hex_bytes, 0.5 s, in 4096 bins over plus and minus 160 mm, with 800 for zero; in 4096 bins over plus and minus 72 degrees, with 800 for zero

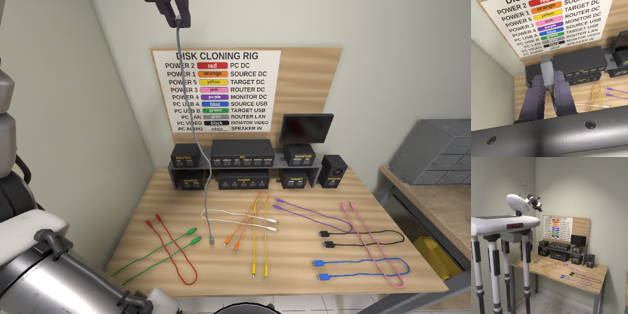R -94 -5 369, -1 61 79, 100 -1 1, 14. Base. Camera 678, 0 61 79, 100 0 0

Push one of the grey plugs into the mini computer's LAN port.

31C8489508097EA802FFF800800800
